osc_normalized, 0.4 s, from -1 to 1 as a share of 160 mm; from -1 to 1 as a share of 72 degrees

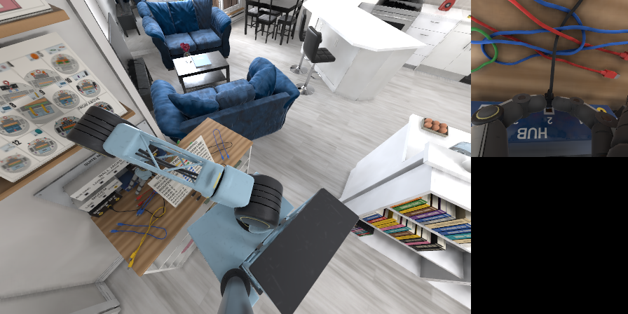R 758 304 890, 25 18 -95, -32 94 9, 8, tips 0 -17 158, 30 126 156, 0 14 160, -30 126 156. Base. Camera -6 157 1898, 41 -35 -84, -65 -76 0

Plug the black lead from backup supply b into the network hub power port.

[-0.178, 0.606, 0.134, -0.006, -0.058, 0.042, 1.00, 0.000, 0.000, 0.000, 0.000, 0.000, 0.000, 0.000, 0.000, 0.000, 0.000, 0.000, 0.000, 0.000, 0.000, 0.000]
